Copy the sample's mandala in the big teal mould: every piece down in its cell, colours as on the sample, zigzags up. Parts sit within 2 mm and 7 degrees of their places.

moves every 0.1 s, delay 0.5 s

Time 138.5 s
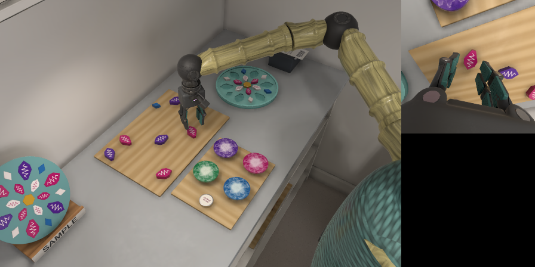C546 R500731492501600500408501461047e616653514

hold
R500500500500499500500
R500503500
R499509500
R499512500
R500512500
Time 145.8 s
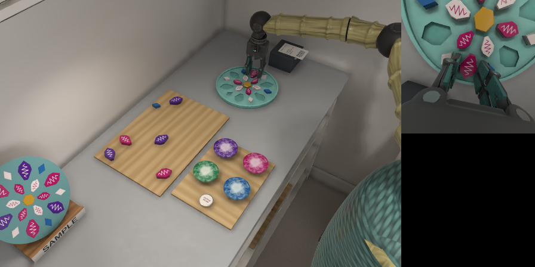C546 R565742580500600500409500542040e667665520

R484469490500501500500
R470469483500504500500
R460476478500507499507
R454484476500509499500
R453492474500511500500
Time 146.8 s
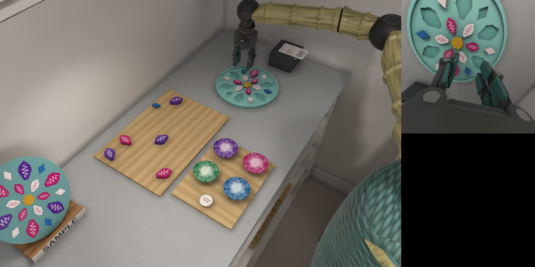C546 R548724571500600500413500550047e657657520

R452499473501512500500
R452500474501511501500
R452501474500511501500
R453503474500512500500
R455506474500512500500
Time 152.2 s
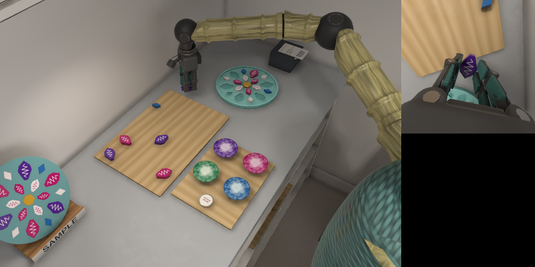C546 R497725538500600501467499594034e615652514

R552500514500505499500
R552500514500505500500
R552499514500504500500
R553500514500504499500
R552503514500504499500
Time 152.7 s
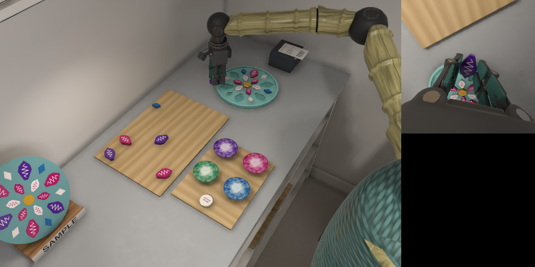C546 R526724546500600500474500596034e642651518

R551506514500504499500e542514494
R546511513499504500500
R538516510499504500500
R526520507500504499500
R515521503501503499500
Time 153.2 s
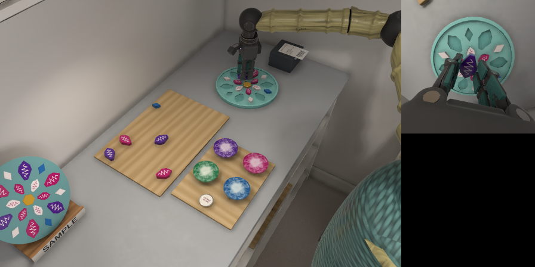C546 R554724555499600500482499598034e668654518

R506517501
R502511500
R500504499
hold
hold
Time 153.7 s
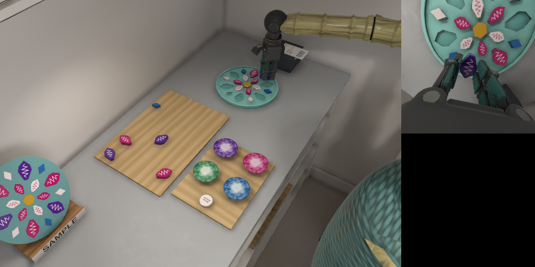C546 R576731562500600500489500599034e686660515

hold
hold
hold
R499499499
hold
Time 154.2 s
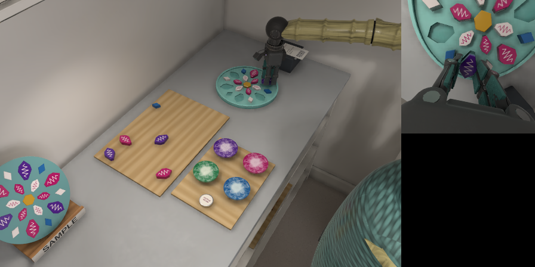C546 R578737562500600500490500600034e687662515

hold
hold
R498504500
R498508500
R498509500
R500507500
R500506499
R500505499
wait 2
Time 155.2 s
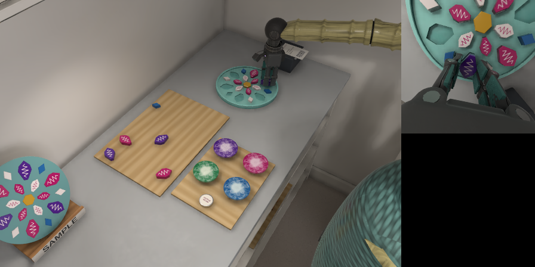C546 R577739562500600500490500600034e687662515

R500500500500501500510
R500500500500501500506
R499500499500500500500
hold
R499498499
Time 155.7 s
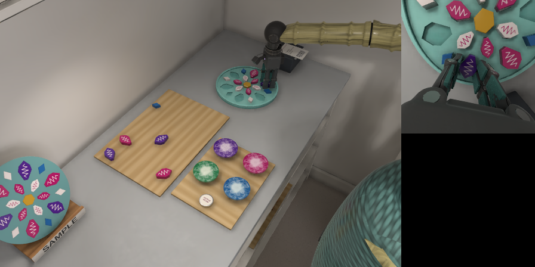C546 R577741562500600500490500600034e686663515

R500493500
R499487499
R496477496
R490469492
R478467483500498500500
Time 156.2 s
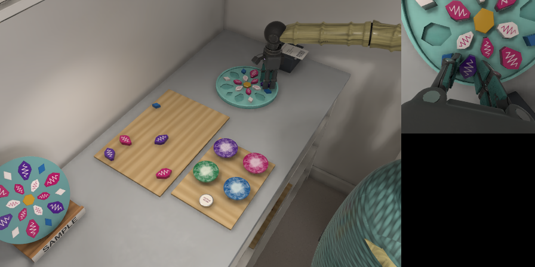C546 R577742562500600500491500600040e686663516

R466473475500497500507
R459481469500496500500e472490506
R457489468500494499500
R457495467500493500500
R456498466500493500500
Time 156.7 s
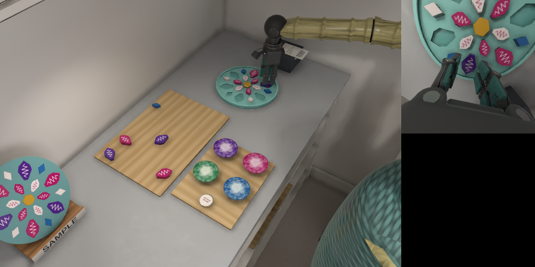C546 R575733561500600500491500600040e686660515

R456499466500494500500
R456500466500494500500
R456500466499494501500e462495502
R455500466499494501500e460497501
R455499467500493500500e458497500
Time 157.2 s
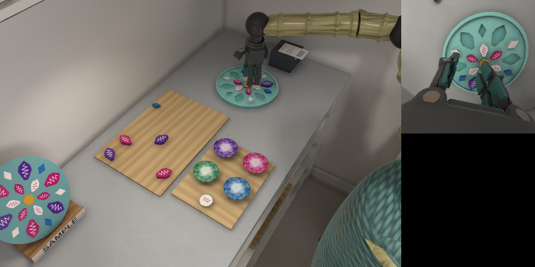C546 R555724545500600500482500598047e671654517

R456499467500493500500e457495498
R456499466500494501500e457494496
R456500466500494501500e457497495
R456500467500493501500
R455500467500493500500
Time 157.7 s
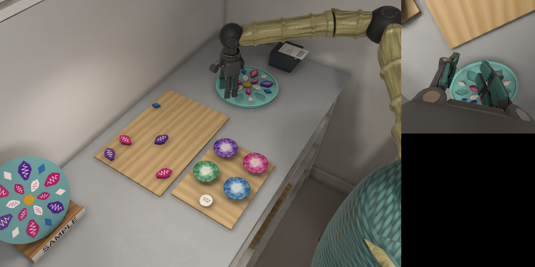C546 R529724524500600500469500595047e645649518

R455499466500494500500
R456500466500494501500
R457502467500493501500
R457504468500493501500
R460508470500494501500
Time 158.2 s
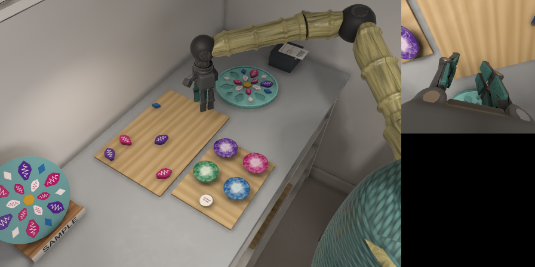C546 R507724508500600500459500591047e626647516

R465511473500494500500
R475516480500495500500
R484519487500496501500
R492516494
R498511499500499501500
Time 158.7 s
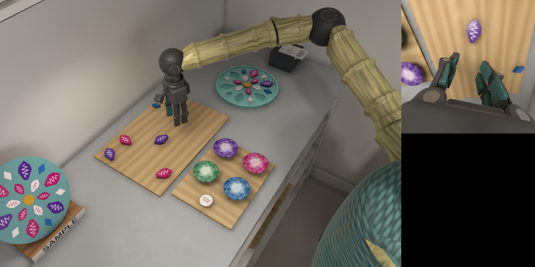C546 R484725490500600500448500585047e601647508

R500506500
hold
hold
hold
hold
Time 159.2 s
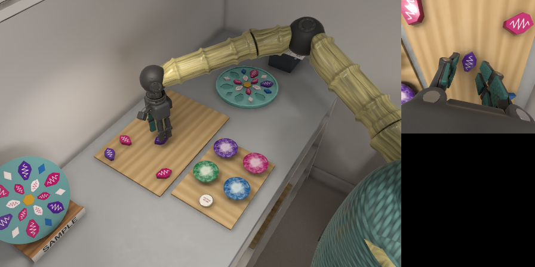C546 R472733480500600500441500581047e587652502

hold
R501500500
hold
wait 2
R499505500
R498511501
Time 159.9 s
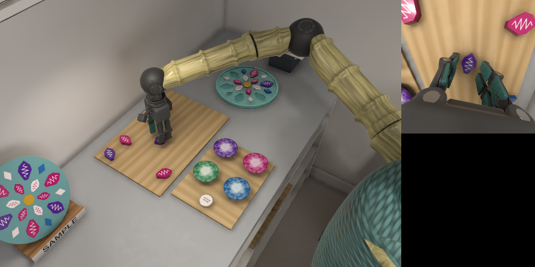C546 R472734480500600500441500581047e587652502

R498513500
R499511500
R500507499
R500504499
R500502499
hold
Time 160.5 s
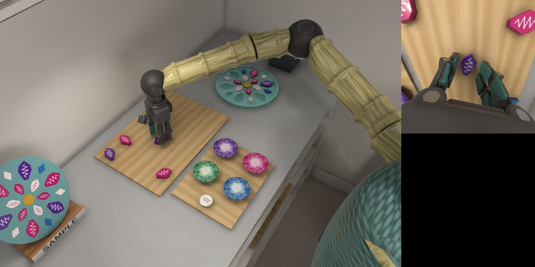C546 R471737480500600500441500581047e587653502

R501500500500500500460
R500500500500500500460
R500500500500500500460
R500500500500500500490
R500499500500500500490
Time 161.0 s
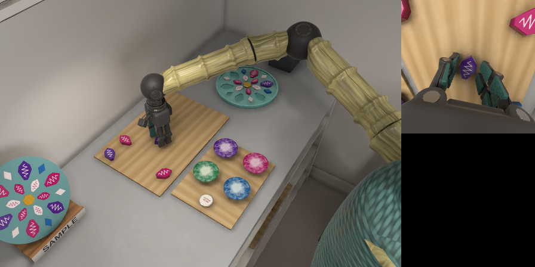C546 R471740480500600500441500581047e586655502

R500496499500500500490
R500491499e500499500
R500486500e501497500
R500484500
R500488500
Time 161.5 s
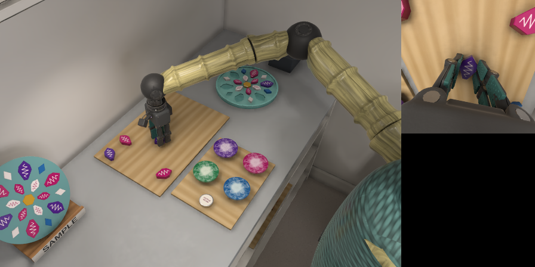C546 R471740480500600500441500581034e586655503

hold
hold
hold
R500494500500503500500
R502488502500508500500
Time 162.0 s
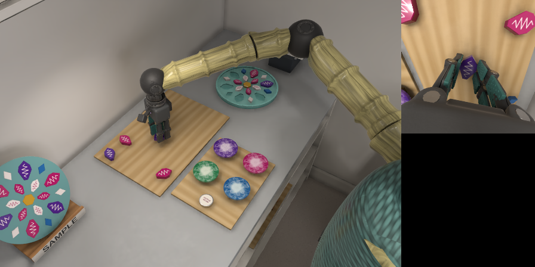C546 R471735480500600500441500581034e587653503

R508482510501512500500
R515480519500515500500
R522482530500517500500
R528487537500518499500
R531493541500517499500
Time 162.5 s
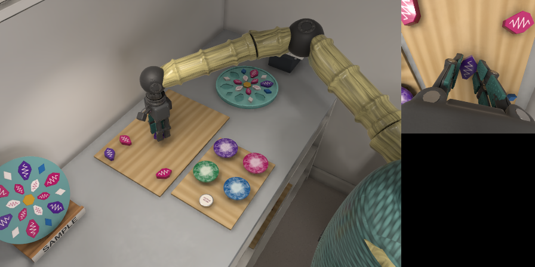C546 R471733480500600500443500582034e587652502

R532496543500517500500
R532498542500517500500
R533499542500518499500
R533500542500518499500e532503510
R532499542501517500500e531504509
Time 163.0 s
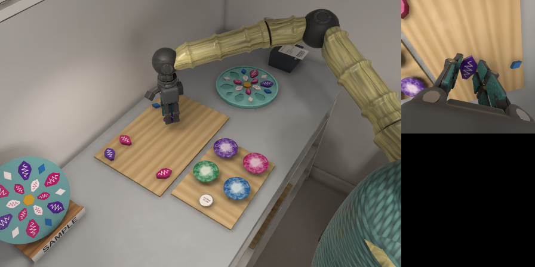C546 R482724495500600500470500595034e598647507

R532499542501517500500
R532499542500517499500
R532499542500517499500
R532500543501517500500
R532500542501517500500
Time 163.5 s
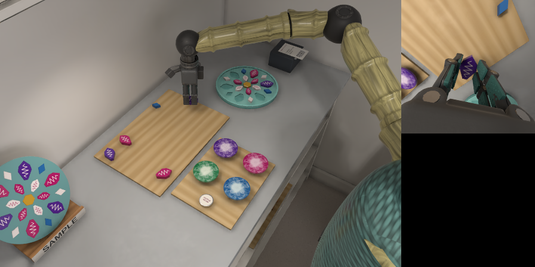C546 R499724518500600500502500600034e616647513

R532500542500517500500
R532500542500517499500
R531500542501517499500
R531503542501517500500
R531506540501517500500e516509503
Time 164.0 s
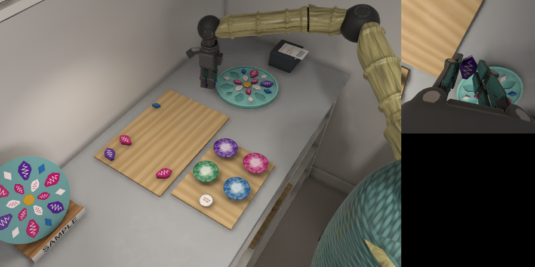C546 R516724542500600500534500594034e631648517

R528511536501517500500e513511503
R523515531501517499500
R516519521500515499500
R509519511500511500500
R504516504501507500500
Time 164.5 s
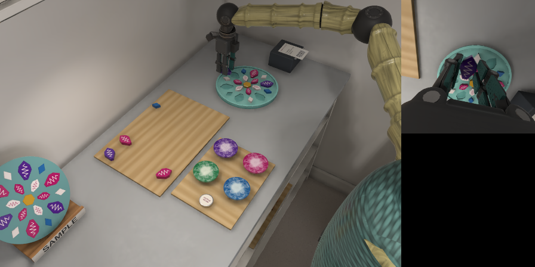C546 R533725565500600500562500578034e642650518

R501512501
hold
hold
hold
R500499499
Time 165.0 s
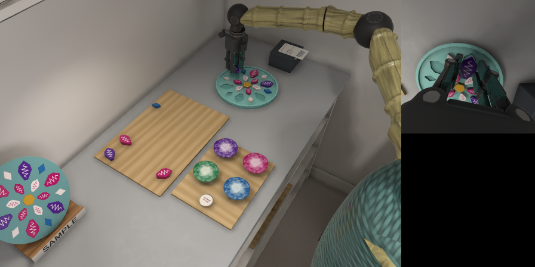C546 R543734578500600499580500559034e645655519

hold
hold
hold
R499499498
hold
hold
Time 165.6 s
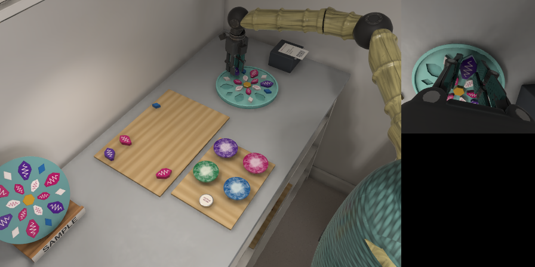C546 R543736578500600500581500558034e645656520

hold
R501503499
R502507499
R501509499
R500507499
R500506499
R500504499
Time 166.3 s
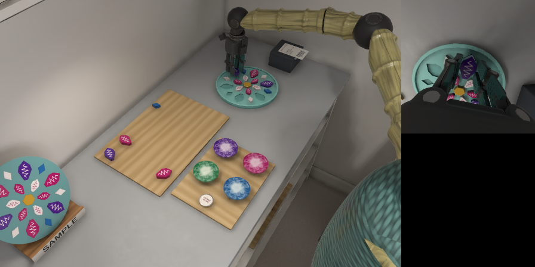C546 R543736578500600500581500558034e645656520

R500502499
hold
hold
R500500500500500500510
R500500500500500500506
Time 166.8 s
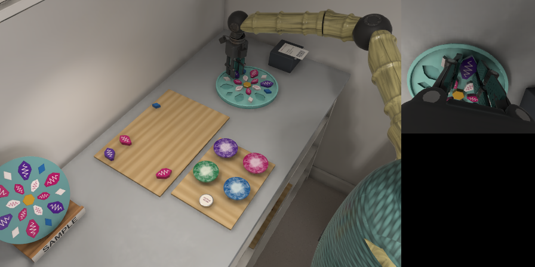C546 R543740578500600500581500558034e645658520

hold
hold
R499496499
R499491499
R497482498
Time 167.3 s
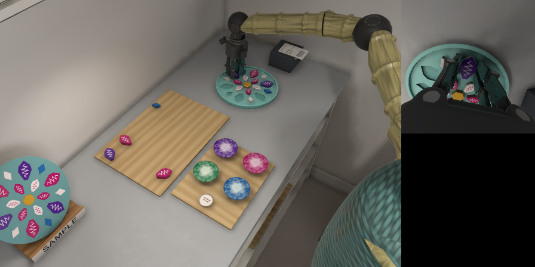C546 R543741578500600500581500558043e646658520

R494473495
R484468489500499500500
R471470481500496500500
R461477475500492500488
R456486472500489500500
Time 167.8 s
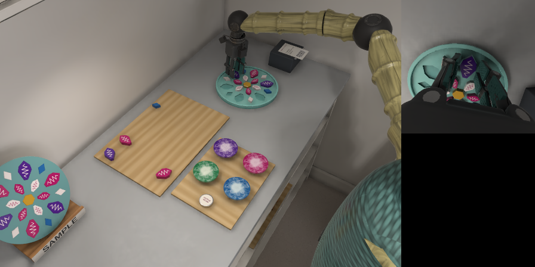C546 R543739578500600500581500558040e646657520

R455493471500487500500
R454497471500486500500
R453498471500486500500
R453499470500486500500
R453500470500487500500
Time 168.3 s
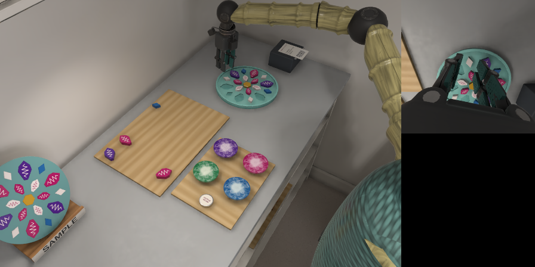C546 R527724567500600500574500567028e636650518

R454500470500487500500
R454500470500486501500e462505490
R454500470500486501500e462508489
R454501471500486500500
R453503471500486500500
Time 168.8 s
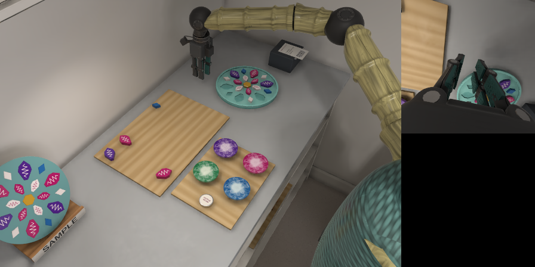C546 R505724553500600500557500582028e619649515

R456506472500487501500
R462510475501487501500
R470514481501488501500
R479518486500490501500
R488518492500492500500
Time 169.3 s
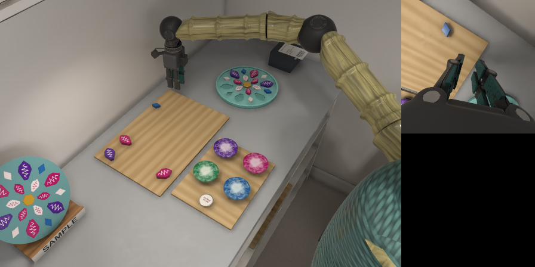C546 R480724537501600500534500594028e598652508

R496513497
R499508499500498501500
hold
hold
hold
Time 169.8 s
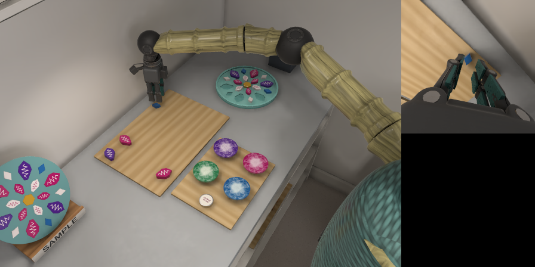C546 R463731526500600500513500599028e580658500

R500506500500501500500
R500512501500502500500
R500513501
R499510500
R500507500
R500505500
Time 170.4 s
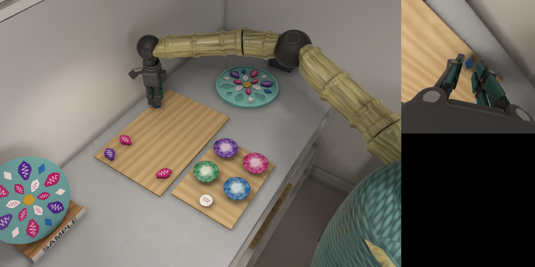C546 R463734525500600500510500600028e579660499

hold
hold
R500499499500500500472
hold
hold
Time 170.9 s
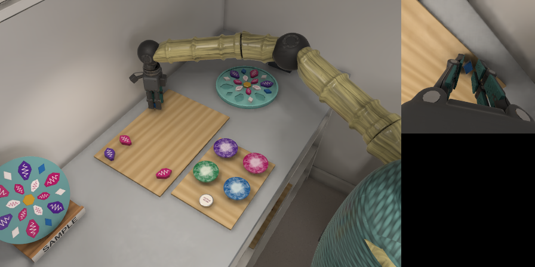C546 R463740526500600500511500599028e579663499

hold
R500499500
R500496500
R500491500
R500486499
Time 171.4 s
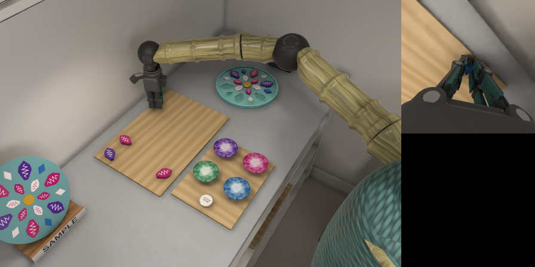C546 R463741526500600500511500599015e579663499

R500484499
R500489500
R500495500
hold
hold
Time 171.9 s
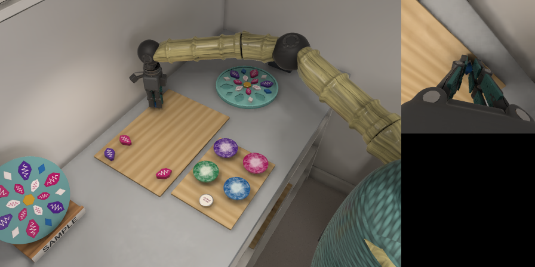C546 R463738526500600500511500599014e579661499

R501494500500498500500
R504488500500495500500
R513482503500492500500
R524480506500489500500
R538482510500488500500
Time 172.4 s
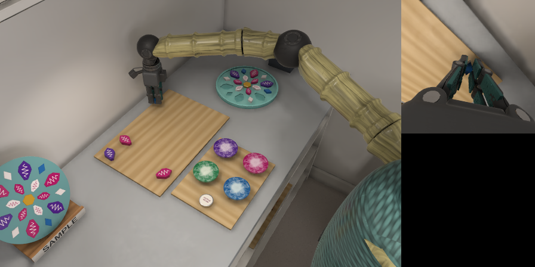C546 R463734526500600500511500599014e579660499

R547486513500488500500
R552492514499488499500
R554495514499488499500
R554498513499489499500
R554499513499488499500
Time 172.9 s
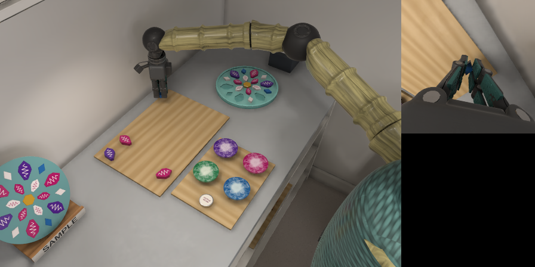C546 R470727528500600500498500600014e585656502

R554500514499488499500
R554501514499488500500
R554503514500488500500
R553507513500488499500
R547512511499489499500
